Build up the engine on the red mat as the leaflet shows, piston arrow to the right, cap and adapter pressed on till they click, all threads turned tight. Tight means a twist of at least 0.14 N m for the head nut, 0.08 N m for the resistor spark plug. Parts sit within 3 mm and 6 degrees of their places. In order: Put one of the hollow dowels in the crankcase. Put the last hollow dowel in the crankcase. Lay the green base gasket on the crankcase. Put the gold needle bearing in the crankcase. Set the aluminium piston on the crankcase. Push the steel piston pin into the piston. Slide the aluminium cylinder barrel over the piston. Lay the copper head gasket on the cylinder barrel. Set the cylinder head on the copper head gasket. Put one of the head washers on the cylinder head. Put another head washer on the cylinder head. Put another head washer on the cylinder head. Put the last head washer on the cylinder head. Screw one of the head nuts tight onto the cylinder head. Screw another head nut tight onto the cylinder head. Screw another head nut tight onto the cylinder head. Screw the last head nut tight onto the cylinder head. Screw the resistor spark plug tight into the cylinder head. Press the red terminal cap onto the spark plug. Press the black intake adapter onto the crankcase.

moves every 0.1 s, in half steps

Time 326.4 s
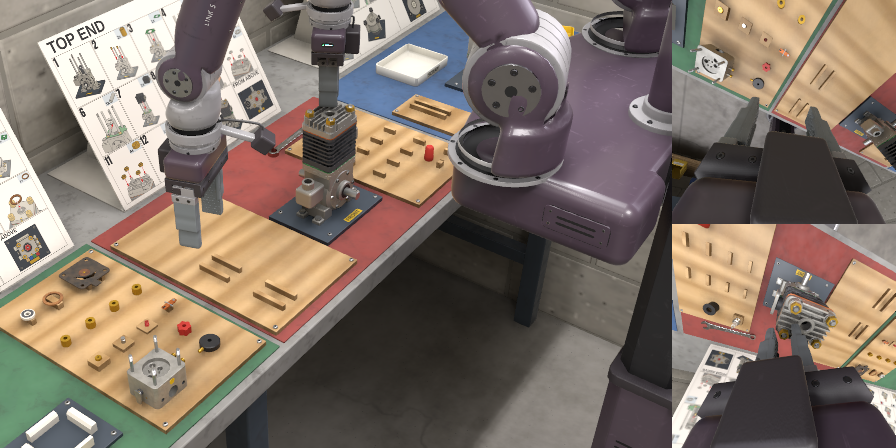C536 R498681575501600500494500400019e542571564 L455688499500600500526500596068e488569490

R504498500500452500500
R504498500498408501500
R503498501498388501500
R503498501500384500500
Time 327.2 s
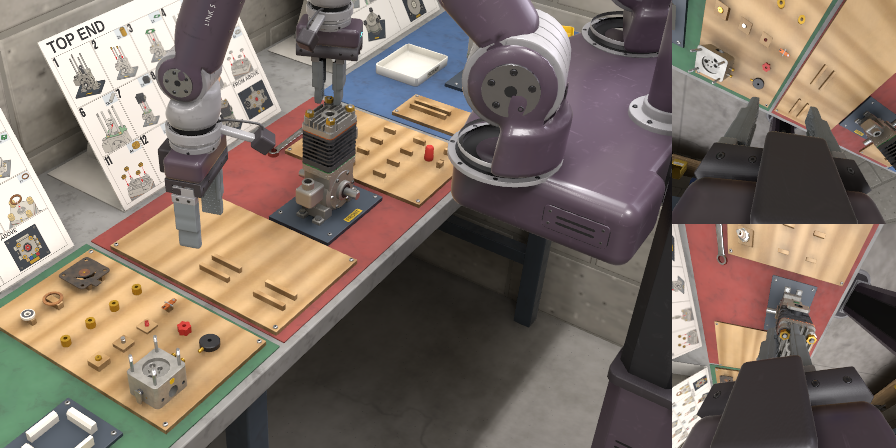C536 R498681575501600500600499491019e542571564 L455688499500600500526500596068e488569490

R503500501500384500500
R503500501500384500500
R504498500500384500500
R504498500500384500500
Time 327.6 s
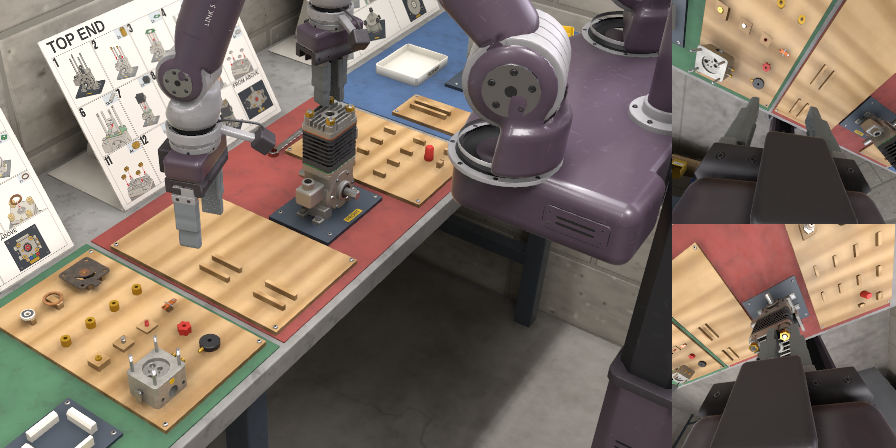C536 R498681575500600500570500571019e542571564 L455688499500600500526500596068e488569490

R503498501500386500500
R503498501500386500500
R503498501500384500500
R503498501500384500500
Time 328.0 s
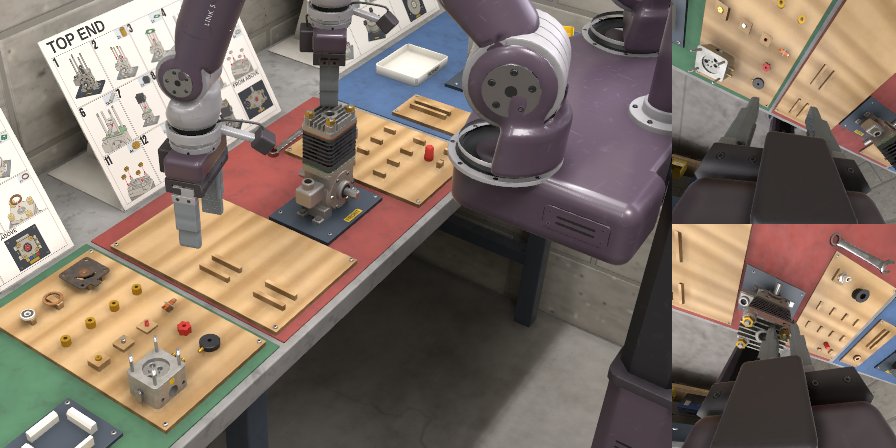C536 R498681575500600500491500600019e543571564 L455688499500600500526500596068e488569490

R503498501500384500500
R503498501500384500500
R503498501500384500500
R503498501500384500500
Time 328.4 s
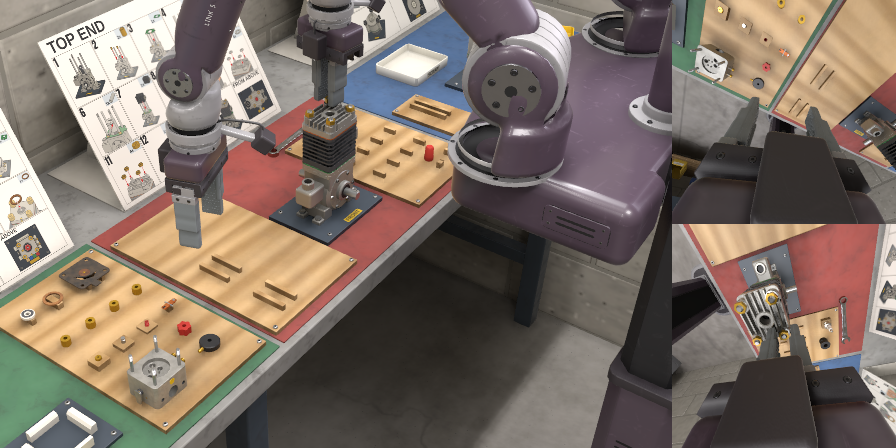C536 R498681576500600499418501557019e542571564 L455688499499600500526500596068e488569490

R503500501500384500500
R503500498501384502500
R503498498501386502500
R503496501500394500481
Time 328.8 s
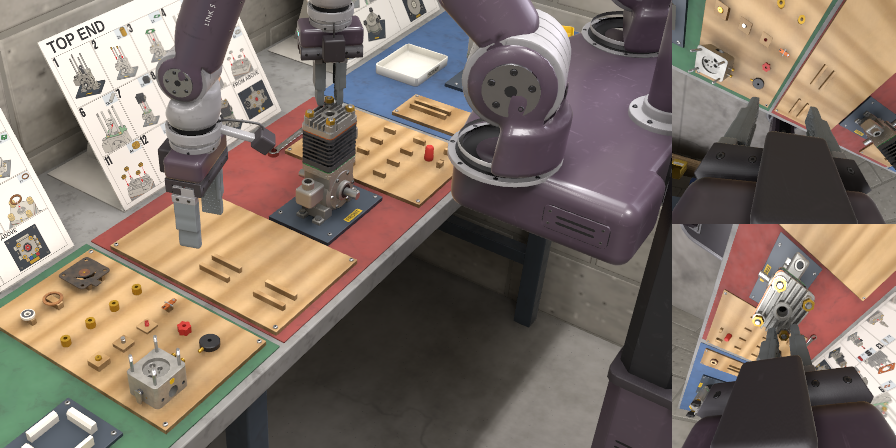C536 R498681575500600500403500475019e542571564 L455688499500600500526500596068e488569490

R503498501500432500500
hold
hold
R501498502500508500500
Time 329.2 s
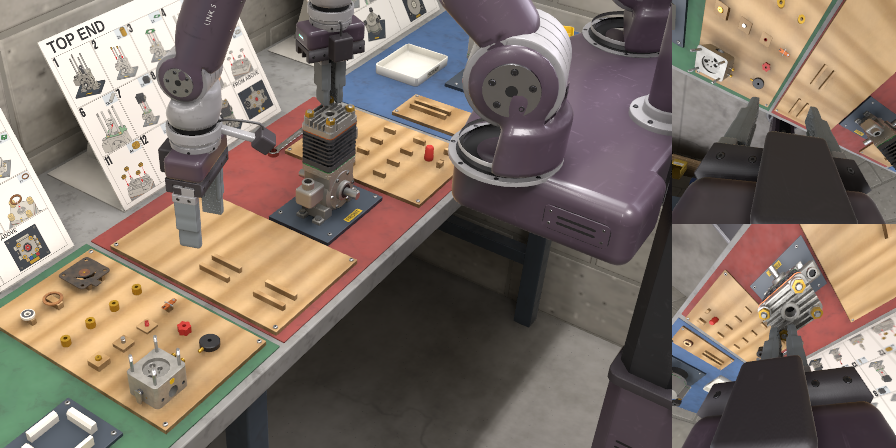C536 R498681575501600500410501457012e542571564 L455688499499600500526500596068e488569490

R501498502500548500500
R501500502501592502500
R501500502501612502500
R501500502500616500500
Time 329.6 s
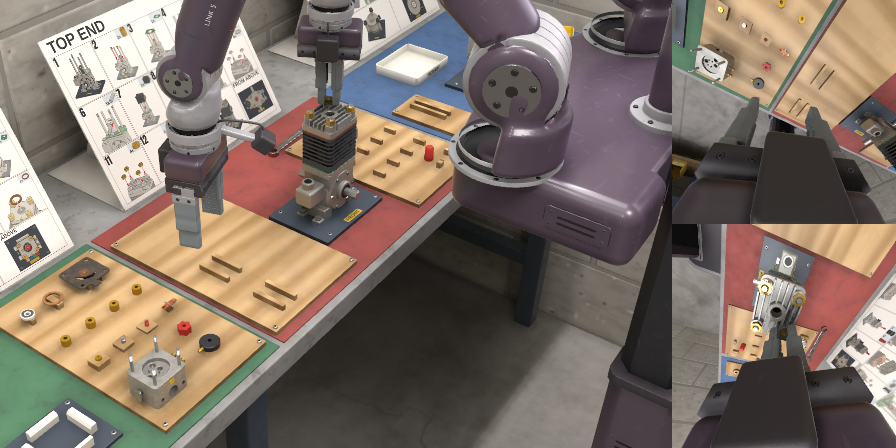C536 R498681575500600500402500522012e542571564 L455688499499600500526500596068e488569490

R503500501500618500500
R503500501500618500500
R503500501500616500500
R503498501500616500500
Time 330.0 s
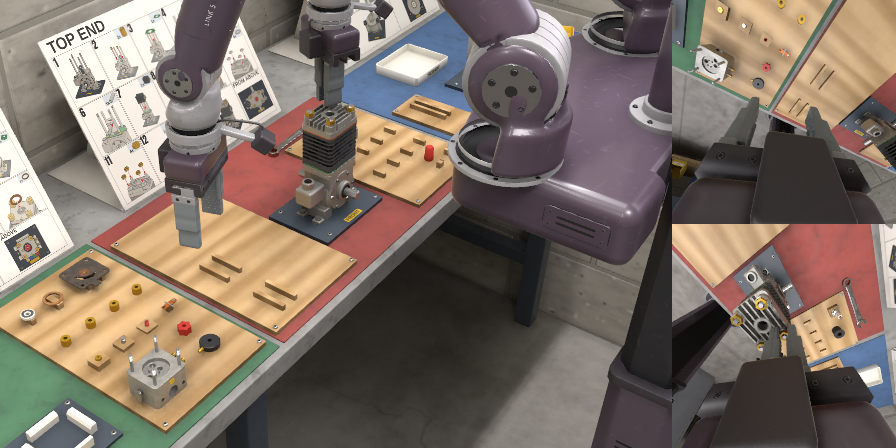C536 R498681575501600500455500589012e542571564 L455688499500600500526500596068e488569490

R503498501500616500500
R503498501500614500500
R503498501501614502500
R503500501501616502500
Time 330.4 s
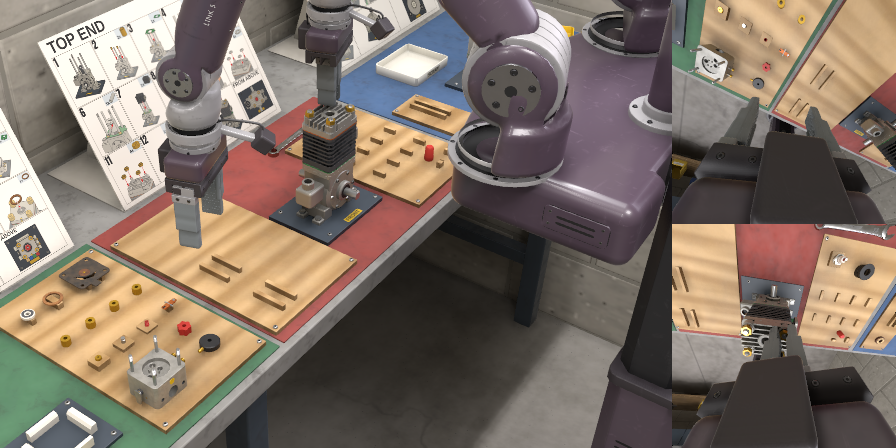C536 R498681576501600500539500592012e542571564 L455688499499600500526500596068e488569490

R504500500498616501500
R503500498498616501500
R503500498500616500500
R503500498500616500500
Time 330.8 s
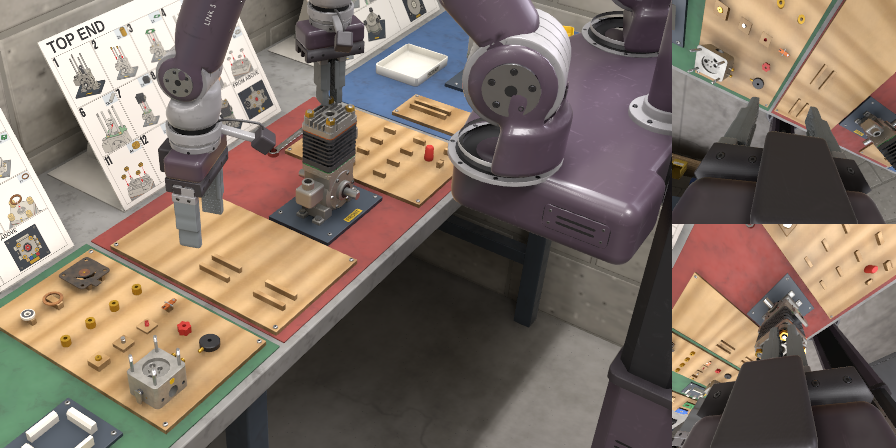C536 R498682576501600500596499529012e542571564 L455688499499600500526500596068e488569490

R502500499500616500500
R502500499498616501500
R502500499499616503500
R502500499500616500500
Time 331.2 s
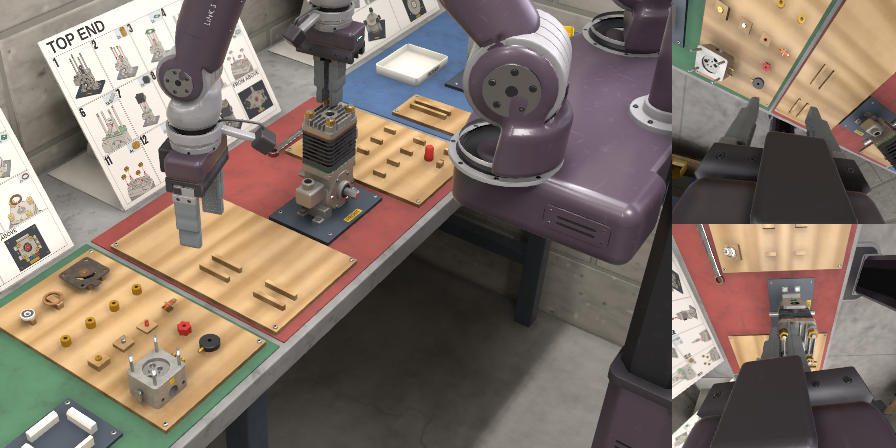C536 R498682576500600500584500445012e542571564 L455688499499600500526500596068e488569490

R502500499500616500500
R502500499500616500500
R502498499501616502500
R502498499501606502500
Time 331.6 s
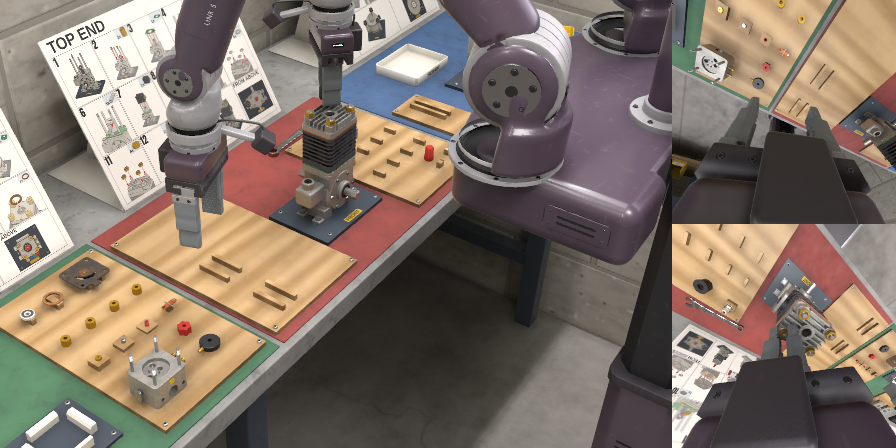C536 R498682576500600500513500401012e542571564 L455688499499600500526500596068e488569490

R500498500500566500500
R500498500500524500500
hold
hold
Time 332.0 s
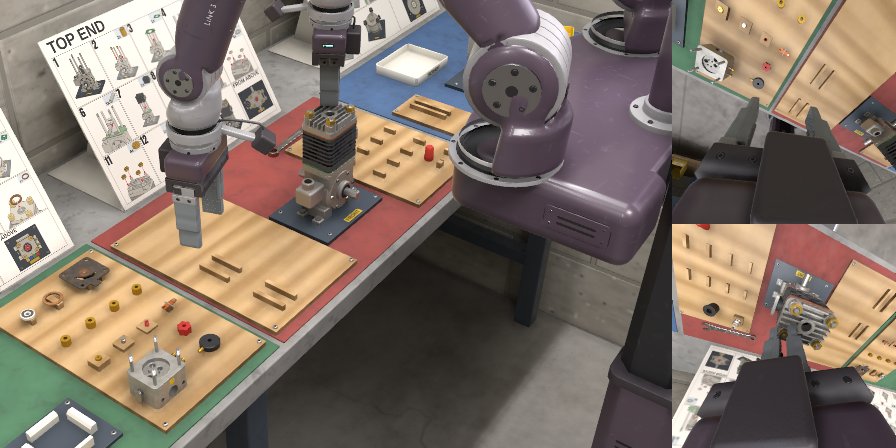C536 R498682575501600500493500400012e542572564 L455688499499600500526500596068e488569490

R500498500501500502510
R500498500501500502507
hold
hold
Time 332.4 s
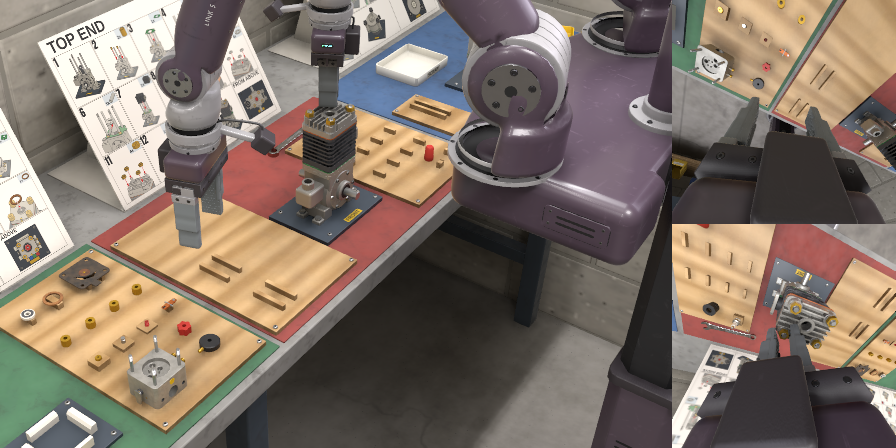C536 R498682575500600500492500400019e542571564 L455688499500600500526500596068e488569490

R504498500500490500500
R504498500500450500500
R504498500500408500500
R503500501500388500500
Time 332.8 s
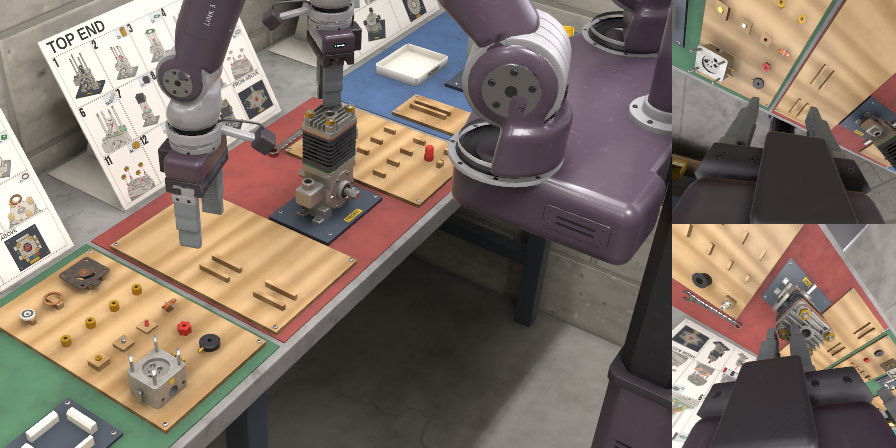C536 R498682575500600500538500408019e542571564 L455688499499600500526500596068e488569490

R503500501500384500500
R503498501500384500500
R503498501500384500500
R503498501500384500500
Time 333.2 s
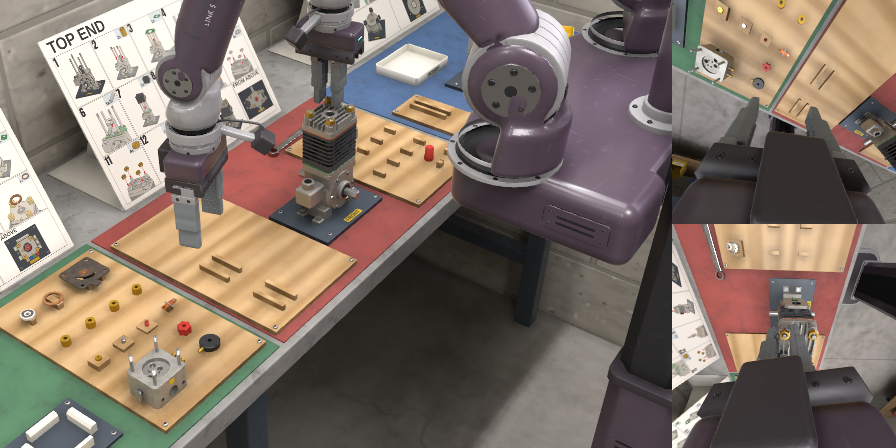C536 R498682575500600500595500470019e542571564 L455688499500600500526500596068e488569490

R503498501499386498500
R503498501499386498500
R503498501500384500500
R503498501498384501500
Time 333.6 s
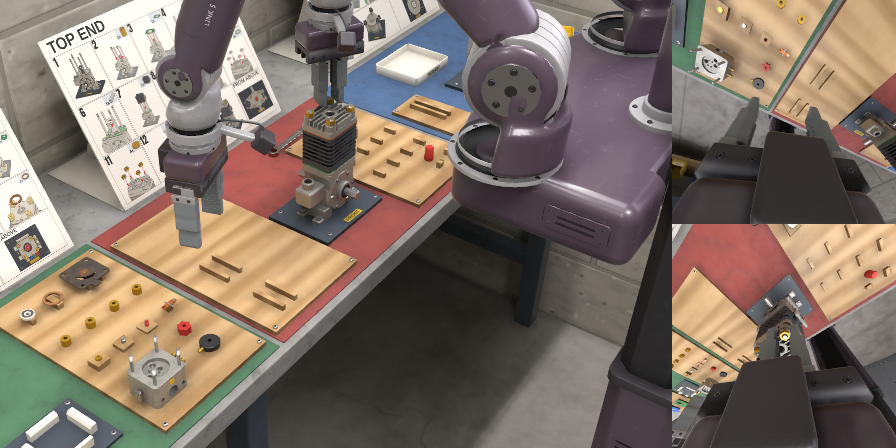C536 R498682575500600500584500554019e542571564 L455688499500600500526500596068e488569490

R504498500500384500500
R503498501500384500500
R503498501500384500500
R503500501500384500500
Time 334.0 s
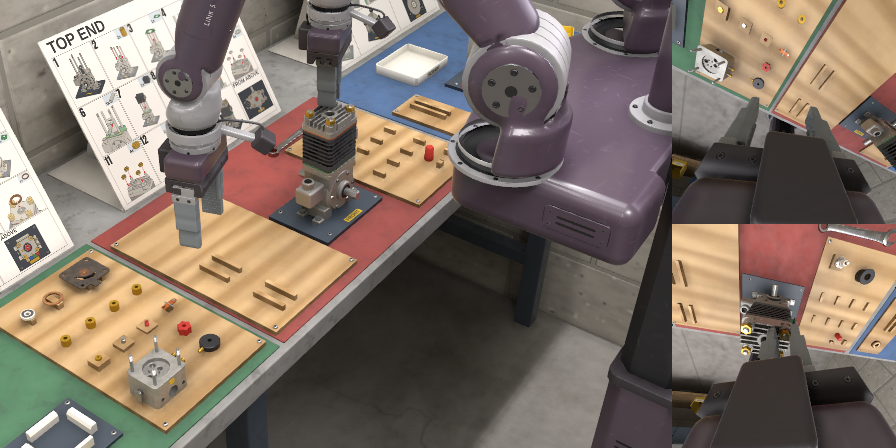C536 R498682576500600500513500599019e542571564 L455688499499600500526500596068e488569490

R503500501500384500500
R502498499500384500500
R503498501500386500500
R504498500501384502500
